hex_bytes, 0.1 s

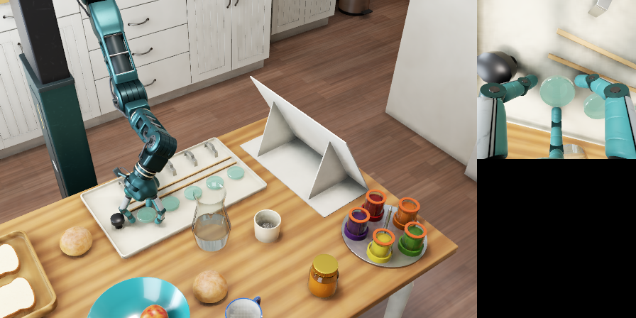R -268 1132 1081, 0 100 0, 89 0 46, 66, tips 0 -42 153, 35 20 153, -35 20 153. Base. Camera 1155, 0 65 76, 100 0 0

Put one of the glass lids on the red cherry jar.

80080080080080080090D8008267FD7E67EF80081A7EF800800800800
